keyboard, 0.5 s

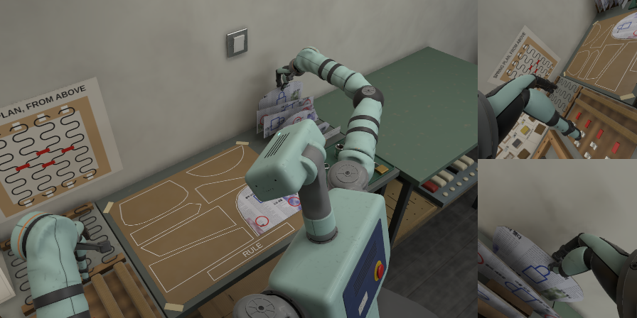R 140 817 1368, -8 99 10, -58 -12 81, 0, tips 12 33 104, 18 44 106, 4 45 105. L -327 658 480, 0 100 0, 30 0 -95, 81, tips 13 10 103, 18 -89 104, 3 -90 105. Base. Camera 1800, -2 65 76, 100 3 0

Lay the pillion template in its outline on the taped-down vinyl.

R> a81 r32 s56 k2 q7 l2
